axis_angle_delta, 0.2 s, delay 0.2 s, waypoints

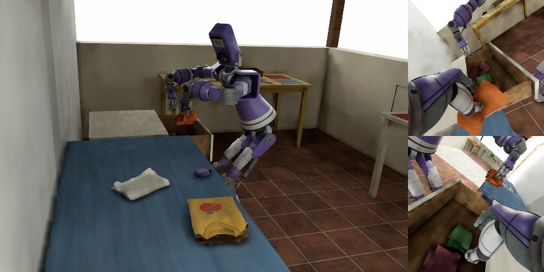R 408 -329 869, 3 0 -100, 1 100 0, 61, tips 15 9 124, 21 85 125, 4 85 125, -13 85 122. L 403 96 939, -1 0 -100, -11 99 0, 14, tips 18 -34 124, 22 -63 126, 5 -62 125, -13 -58 122. Base. Camera 910 2246 1560, -27 -91 -32, -96 27 5

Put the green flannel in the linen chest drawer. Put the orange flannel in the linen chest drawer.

right position: -0.3 -6.3 3.4; rotation: -0.43 -0.10 0.90 1.0; gripper: 6.1; thumb: 0.0 0.0 0.0; index: 0.0 0.0 0.0; middle: 0.0 0.0 0.0; ring: 0.0 0.0 0.0
left position: -2.7 -8.0 -1.0; rotation: -0.09 -0.40 0.91 2.0; gripper: 0.1; thumb: 0.1 -2.9 -1.2; index: -0.2 1.8 -0.7; middle: 0.0 1.0 -0.4; ring: 0.1 0.3 -0.1
base: 0.0 0.0 0.0
